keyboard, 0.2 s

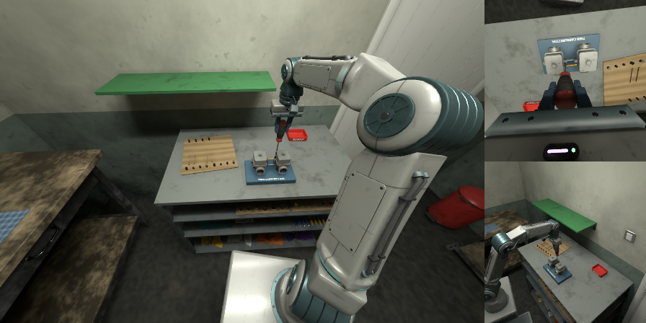R 161 384 554, 0 100 7, -100 0 -5, 31. Camera 672, 0 72 69, 100 0 0

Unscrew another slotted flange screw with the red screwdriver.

> s2 x9
